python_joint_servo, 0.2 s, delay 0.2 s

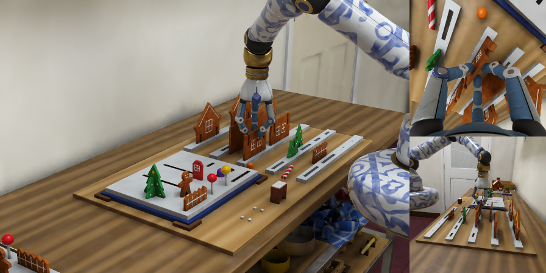R joints -12 51 -59 102 52 59 -44, 471 -224 867, 0 1 -100, 92 -40 0, 17, tips 0 -17 145, 14 8 145, -15 8 145. Torso joints 514. Camera 314 1274 1397, 18 -92 -34, -98 -20 1
arm.servo_j([-0.210, 0.893, -1.023, 1.783, 0.907, 1.025, -0.772])
arm.gripper.move(0.017)
arm.move_thumb(0.000, -0.017, 0.145)
arm.move_index(0.014, 0.008, 0.145)
arm.move_middle(-0.015, 0.008, 0.145)
torso.move(0.514)

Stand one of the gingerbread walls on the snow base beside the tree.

arm.servo_j([-0.197, 0.909, -1.000, 1.788, 0.925, 1.001, -0.783])
arm.gripper.move(0.008)
arm.move_thumb(0.000, -0.011, 0.146)
arm.move_index(0.010, 0.005, 0.146)
arm.move_middle(-0.011, 0.007, 0.145)
